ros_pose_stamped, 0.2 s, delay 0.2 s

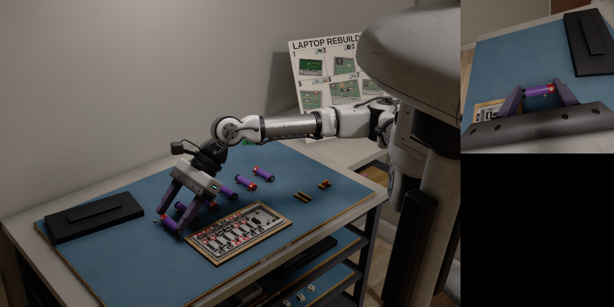R 645 270 49, -12 69 -72, 98 17 0, 64. Camera -206 634 732, 75 -45 -50, -51 -86 1
pose: {position: {x: 0.6447, y: 0.2699, z: 0.0489}, orientation: {x: -0.595, y: -0.710, z: -0.244, w: 0.287}}
gripper: {position: 0.0638}

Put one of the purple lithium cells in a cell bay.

pose: {position: {x: 0.5825, y: 0.2378, z: 0.0680}, orientation: {x: -0.595, y: -0.711, z: -0.244, w: 0.287}}
gripper: {position: 0.0550}
